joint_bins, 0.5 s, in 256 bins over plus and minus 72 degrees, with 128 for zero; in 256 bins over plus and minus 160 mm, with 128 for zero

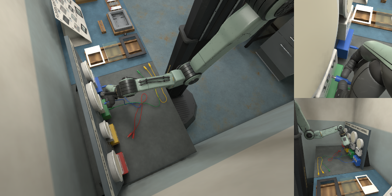R joints 82 16 92 -20 -88 103, 112 -605 146, 34 -42 -84, -94 -8 -34, 0, tips 22 42 128, 25 66 131, 8 54 76, -13 52 67. Torso joints 744. Base. Camera 431 -509 946, -35 15 -92, 24 97 7

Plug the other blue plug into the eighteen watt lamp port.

128 129 127 128 128 128 0 128 129 127 129 127 127 128 128 128 128 128 128 128 128 128 128
